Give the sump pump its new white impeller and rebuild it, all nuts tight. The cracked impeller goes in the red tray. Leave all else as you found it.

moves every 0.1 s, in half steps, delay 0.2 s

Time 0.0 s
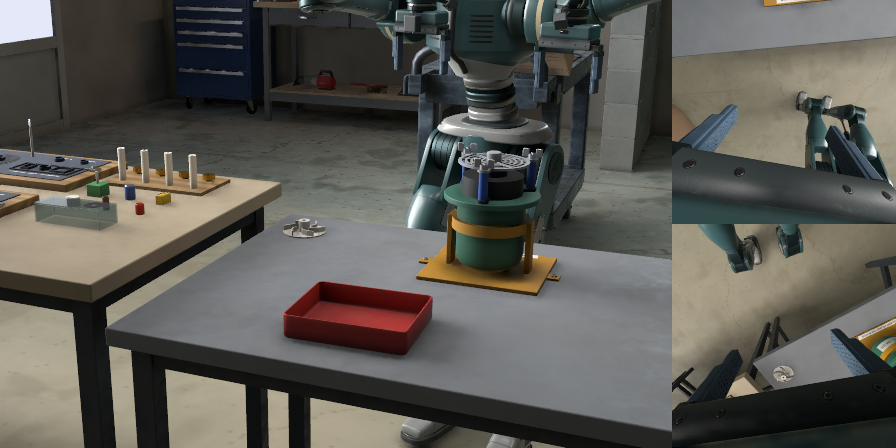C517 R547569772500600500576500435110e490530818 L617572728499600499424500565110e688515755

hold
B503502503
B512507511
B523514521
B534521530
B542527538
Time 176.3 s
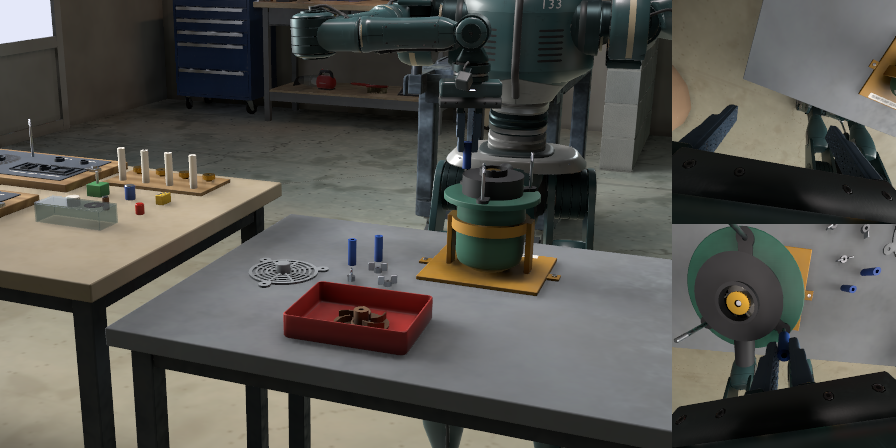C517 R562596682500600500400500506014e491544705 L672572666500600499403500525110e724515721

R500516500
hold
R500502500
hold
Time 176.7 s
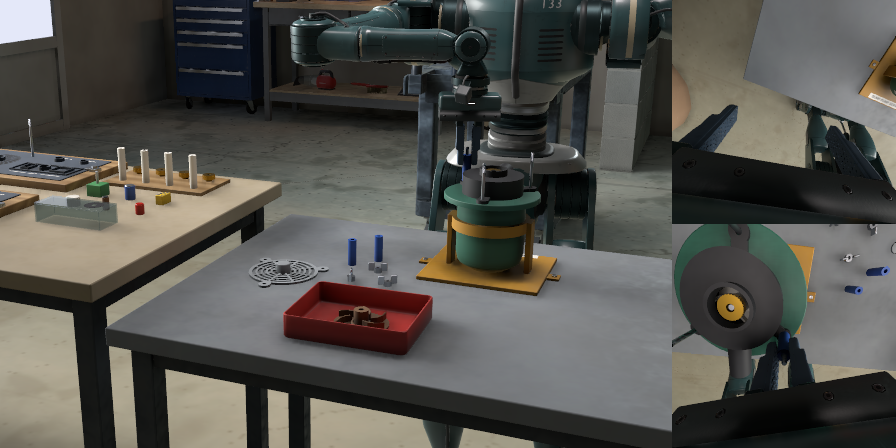C517 R562600682500600500400500506014e491546705 L672572666500600499403500525110e724515721

hold
R500500500500500500522
hold
hold
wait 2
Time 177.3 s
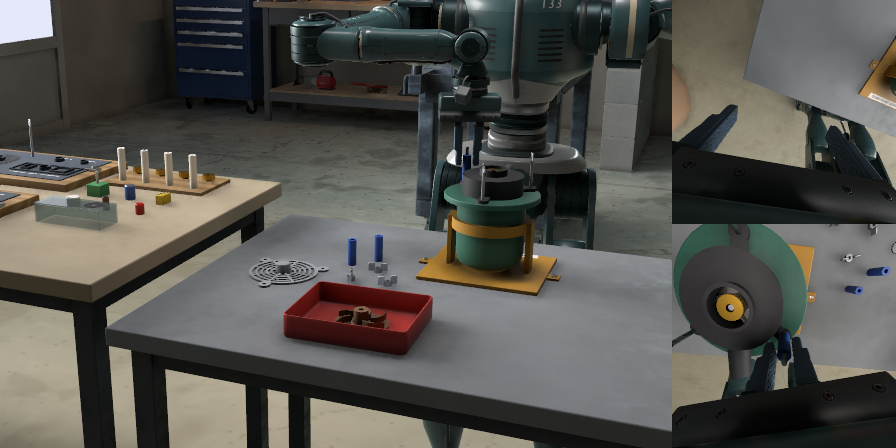C517 R562600682500600500400500506030e491546705 L672572666500600499403500525110e724516721

hold
R500492500
R500478500
R500462500
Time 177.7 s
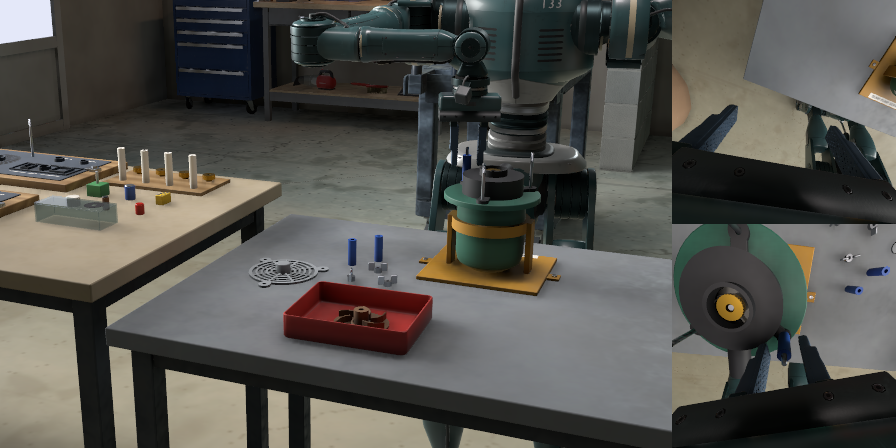C517 R562599682500600500400500506036e491546705 L672572666500600499403500525110e724516721

R500450500
R488444497
R461442495
R435462494
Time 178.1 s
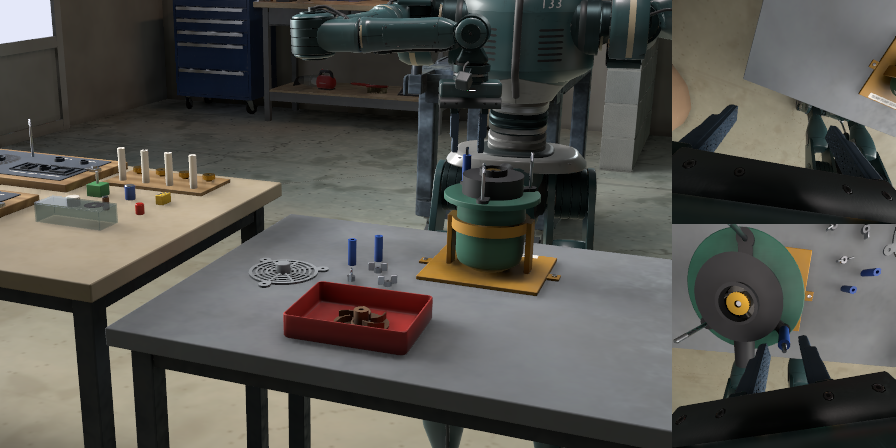C517 R562589682500600500400500506036e490541705 L673572666500600499403500525110e724516721

R414496492
R408526491
R408542489
R412552488
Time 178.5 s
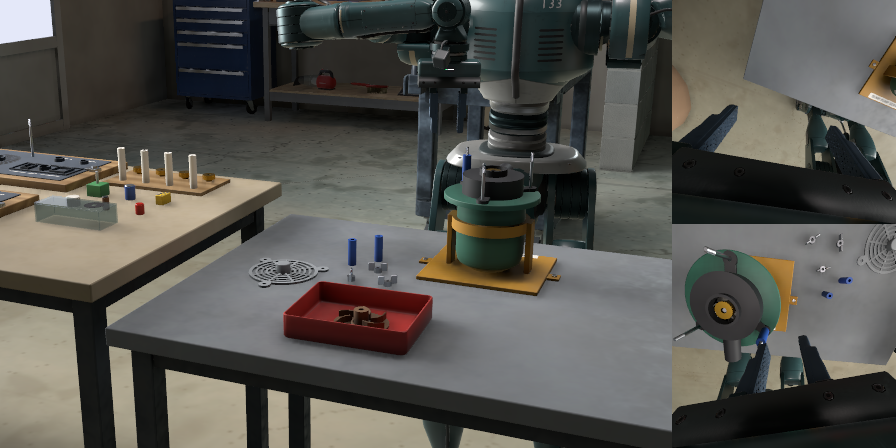C517 R547586680501600500400501506036e480541717 L672572666500600499403500525110e724516721

R418558490
R422564491
R427570493e481518545
R433576494e486514536
